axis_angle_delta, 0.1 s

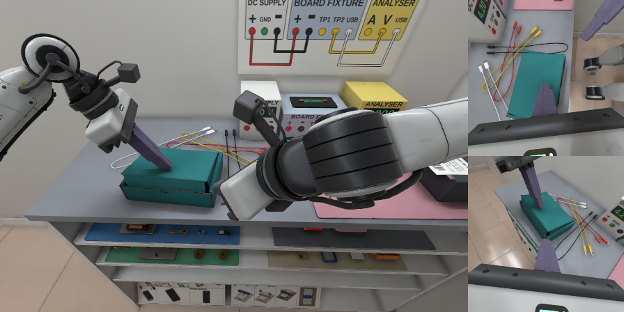R 413 0 972, 52 42 -74, 63 -78 0, 0. L 512 131 948, 7 -42 -91, -99 -15 -1, 0. Base. Camera 153 -6 1278, 75 -5 -66, -7 -100 0

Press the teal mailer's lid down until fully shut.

right position: 0.0 0.0 -0.1; rotation: 0.85 -0.52 -0.07 0.2
left position: -0.4 -0.1 -1.3; rotation: 0.23 0.94 -0.25 0.8
base: 0.0 0.0 0.0
